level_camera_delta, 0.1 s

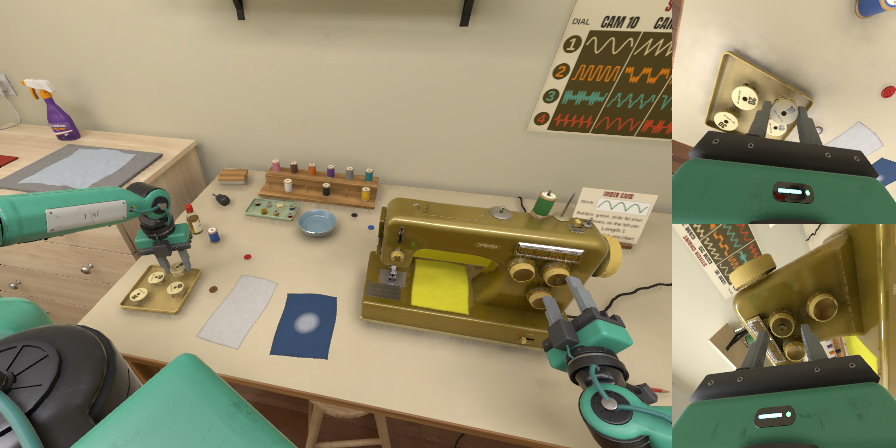R 401 456 363, 19 0 98, -26 97 5, 50. L -410 610 573, 1 100 0, 97 -1 23, 38. Base. Head 36 39. Camera 658, 0 63 77, 100 0 0

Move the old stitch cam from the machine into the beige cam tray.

R500500500500500500500 L500520499500500500482
